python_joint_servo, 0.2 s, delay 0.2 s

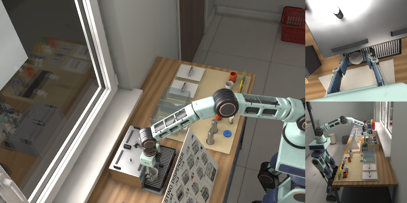R joints -20 68 14 51 -15 62 32, 631 293 81, 0 0 -100, 1 -100 0, 58. Torso joints 415. Base. Camera 202 1060 1583, 30 -59 -75, -93 -36 -8
arm.servo_j([-0.351, 1.186, 0.242, 0.893, -0.253, 1.089, 0.555])
arm.gripper.move(0.058)
torso.move(0.415)
base.move(0.000, 0.000, 0.000)

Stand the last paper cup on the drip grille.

arm.servo_j([-0.336, 1.143, 0.278, 0.896, -0.278, 1.135, 0.567])
arm.gripper.move(0.061)
